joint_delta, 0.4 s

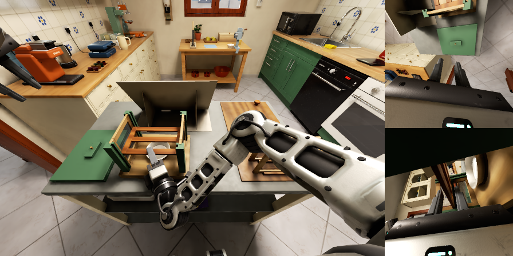R joints 70 -6 -132 102 -27 -100 -148, 389 115 115, 92 40 1, 1 0 -100, 28. L joints 115 71 -83 116 -88 104 -72, 407 331 368, 36 11 -93, -85 45 -27, 28. Torso joints 472. Base. Head -5 46. Camera 121 -8 507, 70 -7 -71, -9 -100 0

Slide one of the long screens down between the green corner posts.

R493503498515491484492500 E501500
